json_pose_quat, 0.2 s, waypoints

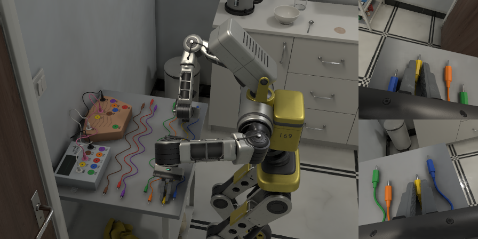R 327 -261 15, -3 -77 -64, -100 4 0, 11. L 354 257 15, 5 76 -64, 100 -6 0, 11. Base. Camera 136 1433 1436, 11 -75 -65, -99 -15 1
{"right": {"position": [0.327, -0.261, 0.015], "rotation": [0.306, 0.626, -0.654, 0.293], "gripper": 0.011}, "left": {"position": [0.354, 0.257, 0.015], "rotation": [0.289, -0.659, -0.623, -0.307], "gripper": 0.011}, "base": [0.000, 0.000, 0.000]}

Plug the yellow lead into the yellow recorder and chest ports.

{"right": {"position": [0.328, -0.261, 0.018], "rotation": [0.299, 0.625, -0.661, 0.289], "gripper": 0.000}, "left": {"position": [0.355, 0.257, 0.018], "rotation": [0.282, -0.658, -0.629, -0.303], "gripper": 0.000}}
